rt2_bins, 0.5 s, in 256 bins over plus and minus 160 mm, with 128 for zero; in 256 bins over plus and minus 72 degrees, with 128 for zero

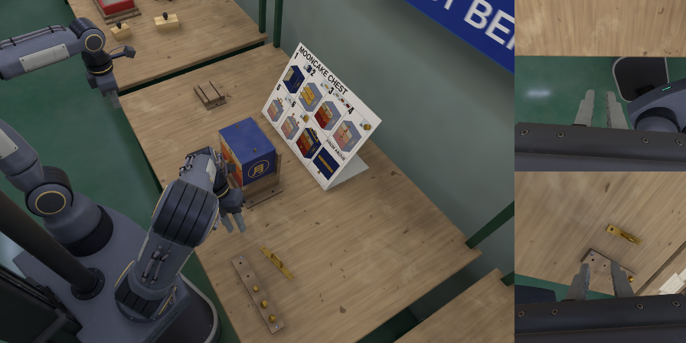R 334 -229 113, -6 -49 -87, 43 -80 42, 29. L 363 269 260, 0 0 -100, -42 -91 0, 16. Base. Camera 27 -556 1023, 44 36 -82, 64 -77 0

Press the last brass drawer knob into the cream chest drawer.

0 103 73 117 135 163 135 187 128 128 128 128 128 128 218 128 128 128
